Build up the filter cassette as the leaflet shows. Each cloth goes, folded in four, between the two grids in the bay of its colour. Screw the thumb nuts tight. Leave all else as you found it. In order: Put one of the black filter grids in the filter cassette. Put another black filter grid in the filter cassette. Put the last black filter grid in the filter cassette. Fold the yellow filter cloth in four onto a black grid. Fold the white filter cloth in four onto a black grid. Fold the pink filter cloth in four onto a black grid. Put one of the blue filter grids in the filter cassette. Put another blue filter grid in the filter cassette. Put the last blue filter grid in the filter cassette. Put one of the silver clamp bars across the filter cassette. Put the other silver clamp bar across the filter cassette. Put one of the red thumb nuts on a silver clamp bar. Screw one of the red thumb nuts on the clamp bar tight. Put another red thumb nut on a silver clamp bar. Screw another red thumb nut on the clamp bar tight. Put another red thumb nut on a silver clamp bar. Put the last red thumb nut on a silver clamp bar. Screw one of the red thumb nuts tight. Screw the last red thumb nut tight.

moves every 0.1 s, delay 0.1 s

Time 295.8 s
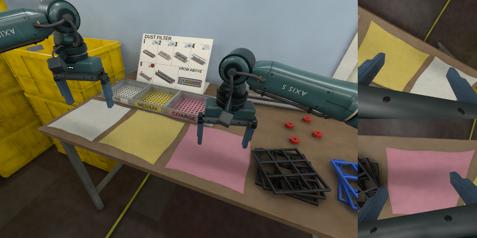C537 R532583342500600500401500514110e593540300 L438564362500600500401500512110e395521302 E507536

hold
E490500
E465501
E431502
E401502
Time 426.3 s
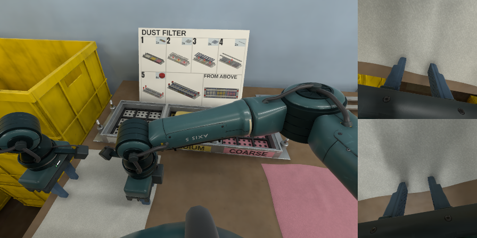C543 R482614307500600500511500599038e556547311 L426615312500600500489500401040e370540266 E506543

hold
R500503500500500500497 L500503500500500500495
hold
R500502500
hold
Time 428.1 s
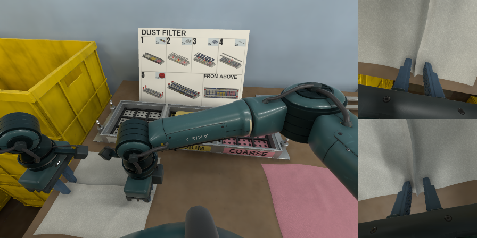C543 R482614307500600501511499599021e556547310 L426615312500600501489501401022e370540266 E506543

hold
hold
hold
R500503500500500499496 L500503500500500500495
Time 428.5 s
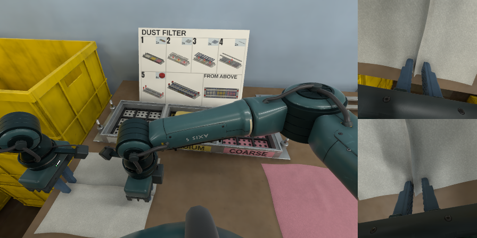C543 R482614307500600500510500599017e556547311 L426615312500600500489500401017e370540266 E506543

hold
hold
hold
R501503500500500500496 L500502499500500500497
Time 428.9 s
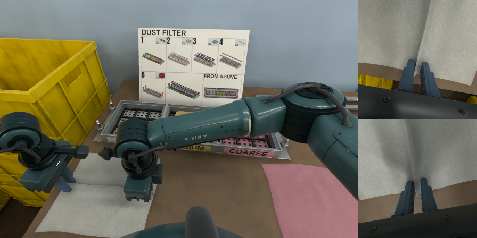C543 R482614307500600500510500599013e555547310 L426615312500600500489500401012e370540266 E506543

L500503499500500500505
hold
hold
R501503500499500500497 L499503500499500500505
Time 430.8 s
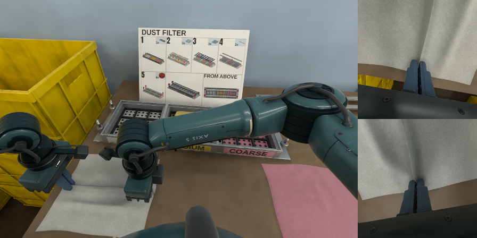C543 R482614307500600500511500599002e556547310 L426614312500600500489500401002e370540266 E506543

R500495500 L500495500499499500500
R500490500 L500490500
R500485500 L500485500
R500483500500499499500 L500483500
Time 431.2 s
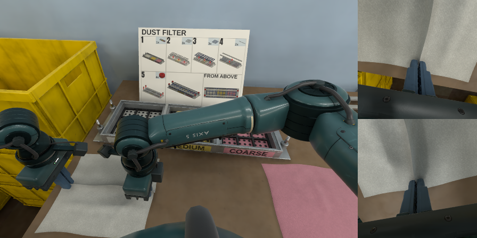C543 R482610307500600500511500599002e556545311 L426611312500600499490499401002e370539266 E506543

R501481499 L500481500500499500500
R501479498 L500480499
R501479498 L501479498
R502478498 L502479497
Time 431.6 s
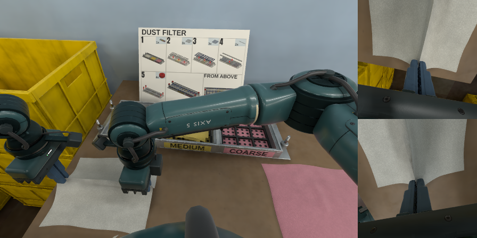C543 R482601306501600500510500600002e556540311 L427602311500600500491500400002e369538264 E506543

R503479497 L502479497
R503479496 L503479496
R504481496 L503481496
R505483497 L504484496
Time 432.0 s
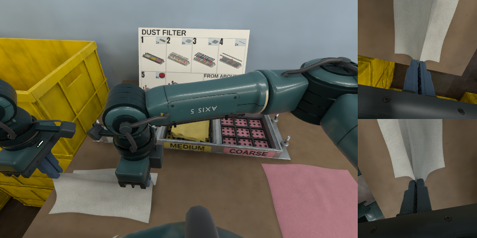C543 R484592305500600500510500600002e558535311 L428593310500600500491500400002e369538263 E506543

R506486497 L505487497
R507489497 L507488498
R510490497 L510490498
R513491497 L513491498
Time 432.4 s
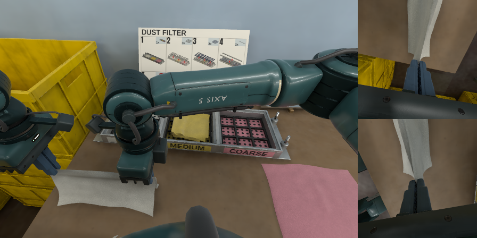C543 R487587303500600500510500600002e561533311 L431588309500600499491499400002e370537266 E506543

R516491497 L516491497500501500500
R519492497499501500500 L518492497
R521493497 L520493497
R522494497 L522494497e510493523
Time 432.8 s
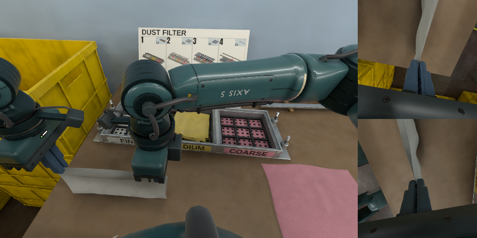C543 R494584302500600499511501599002e569531310 L439584308500600499490499400002e372535273 E506543

R522495497500500499500 L522495497e511490523
R523496497 L521497497e511493522
R522498496 L520498497e511496521
R520499496 L520499497500501500500e512495521
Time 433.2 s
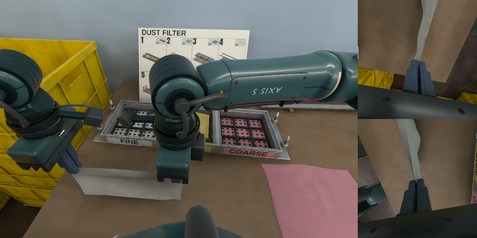C543 R504582300500600500511500599002e578531308 L448583306500600499490499400002e377533282 E506543

R519500497 L519500497
R520500497 L519500497
R520500497500501500500 L519500498
R520500497 L519500498
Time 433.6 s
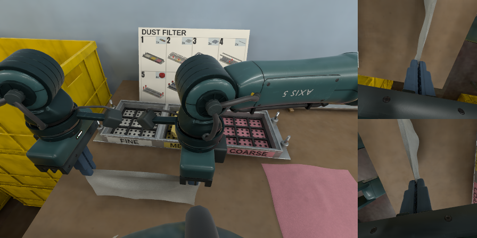C543 R512582299500600500511500599002e586531306 L456583305500600499489499401002e382530291 E506543

R519500497 L519501498
R519501497 L519501498
R520501497 L519501498
R519501497 L518501498
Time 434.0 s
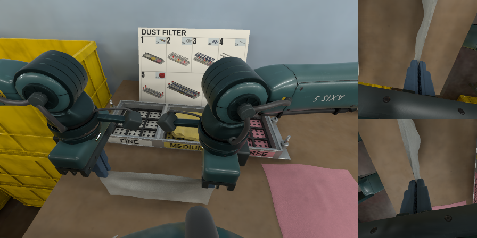C543 R520582297500600500511500599002e594532302 L464583304500600499489499401002e389529299 E506543

R517500498 L515501498
R513500498 L512500498
R509501499 L509500499
R506501499 L505500500
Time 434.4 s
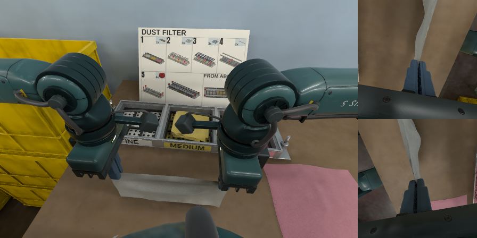C543 R525582296500600500511500599002e599532299 L470583303500600499489499401002e394528303 E506543

hold
L500500500
hold
hold
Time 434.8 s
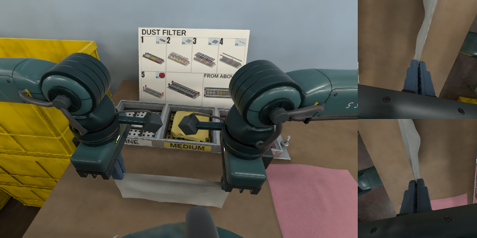C543 R526582296500600499511500599002e600532298 L471583303500600499489499401002e395528305 E506543

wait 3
R501501501 L500502501500501500500
R501503501500501500500 L500503501
R502506502499501500500 L501506502499501501500
R502509503498501500500 L502508504
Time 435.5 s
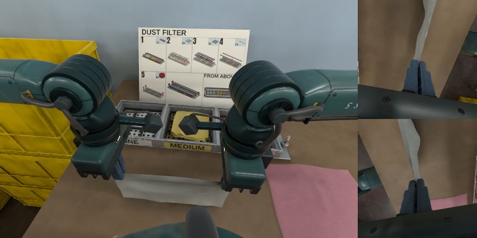C543 R526583297500600499512500599002e601533298 L471584303500600499488499401002e396529305 E506543

R502510506497501500500 L502510506498501501500
R501510508497501500500 L501511508497501501500
R501510510497500500500 L501510511496501501500
R502510513496500501500 L502509513496500500500
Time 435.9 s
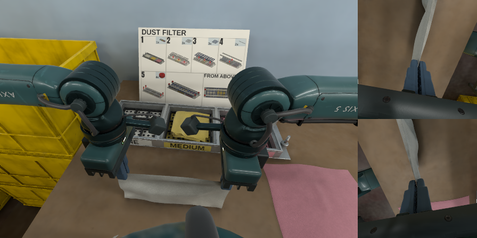C543 R527587299500600495513505599002e601536298 L471588306499600495487495401002e397531307 E506543

R502509514496500501500 L502508514496500500500
R502508515496500500500 L502508514496500501500
R502508514497500500500 L501508514496500501500e504502504
R502509514497500501500 L501509514497500500500e504501503
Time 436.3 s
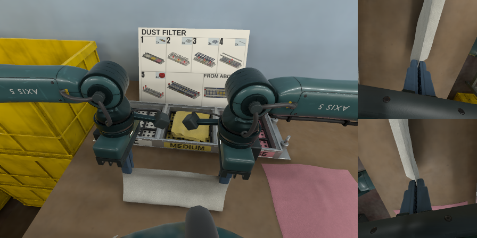C543 R528591305499599489513511599002e602539298 L472592312498599489487489401002e399533308 E506543

R501510513497500501500 L502509513497500500500
R501510512496500500500 L502510512496500501500
R501510512496500500500 L501510513496500501500
R501511512497500500500 L501511512497500500500
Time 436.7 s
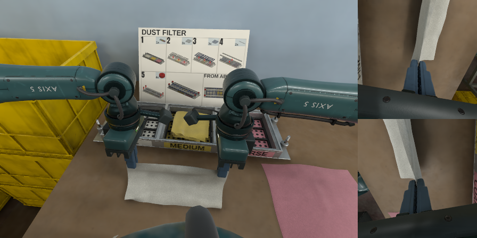C543 R528594310498599485513515598002e601541298 L473595317497599485487484402002e401535310 E506543

R501511512497500500500 L501511512497500500500
R501510512497500501500 L501511512497500500500
R502510512496500501500 L501511512496500501500
R502511512496500500500 L502510512496500501500
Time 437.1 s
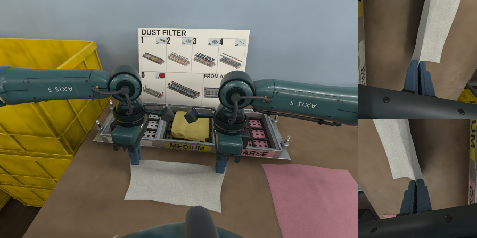C543 R529599316497598479513521597002e599545299 L473601323497598479487479403002e404538312 E506543

R501511512496500500500 L502511512496500500500
R501511512496500500500 L501511512496500500500
R501511511496500501500 L501511512496500500500
R501511511497500501500 L502511511496500501500
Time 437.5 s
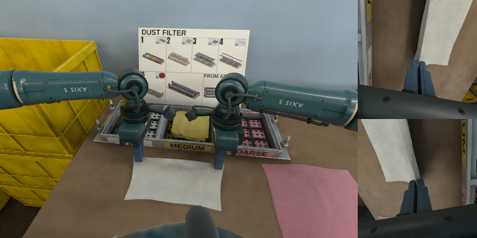C543 R530604321497596473513527595002e596548300 L474605328496596473487473405002e408541314 E506543

R501511512497500500500 L502511511497500501500
R501511511497500500500 L501510511497500500500
R501509509497500501500 L501509510497500500500
R501507507498500501500 L501507508498500500500
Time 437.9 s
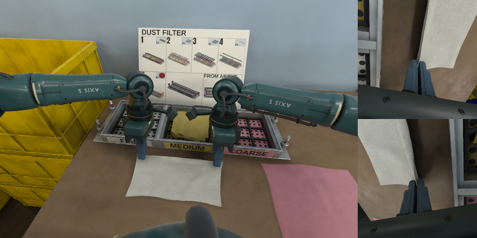C543 R530609325496595468512532594002e593550301 L474610332496595468488468406002e412544316 E506543

R501505505498500500500 L501505505499500500500
R500503503 L500503503499500500500
hold
hold
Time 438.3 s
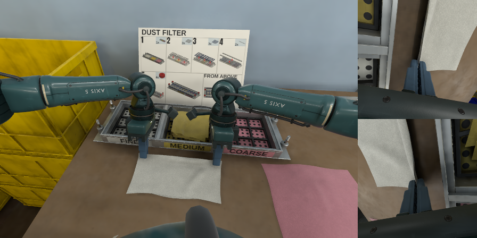C543 R530610327496594466512534593002e592551302 L475612335495594466488466407002e414544316 E506543

R500500500
hold
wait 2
R500500500500500501510 L500500500500500500510
R500500500500500501505 L500500500500500500505
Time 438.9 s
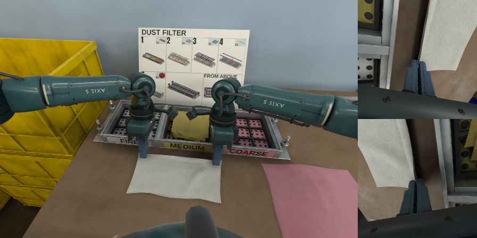C543 R530611328496594466512534593002e592551302 L475612335495594466488466407008e414544316 E506543

R500500500500500500507
R500499501 L500499501500500500503
R500499502500500500508 L500499501500500500510
R500499502 L501499502
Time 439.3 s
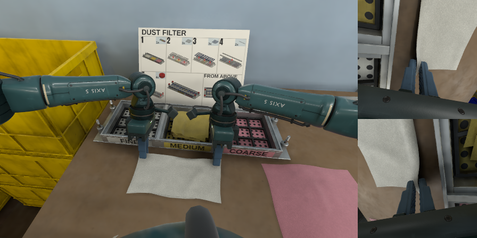C543 R530610328496594466512534593015e592551302 L475611335495594466488466407015e414544316 E506543

R500499502500500500505 L501499502500500500505
R500498503501500500500 L500499503
R500498504501500500504 L500498504501500500505
R500498504502500500500 L501498505502500500500
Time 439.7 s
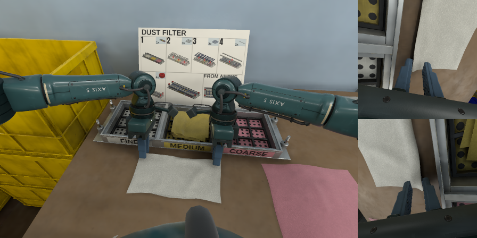C543 R530610329495594467512533594024e592550302 L475611336495594467488466407025e414544317 E506543

R500498504 L501497504
R501497502502500499500 L500497502502500500500
R500496501502500499504 L500496501502500500504
R500495501502500500500 L500495501502500500500
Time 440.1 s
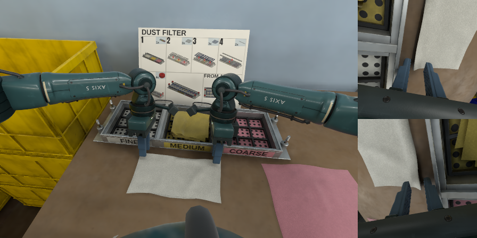C543 R530609330496595470512531594028e592549302 L475610337495595469488469406028e414543317 E506543

R500494502502500500500 L500494502503500499500
R501494501502500500500 L500493500
R500493500503500500504 L500493500502500500504
R500492500 L500492500502500500500
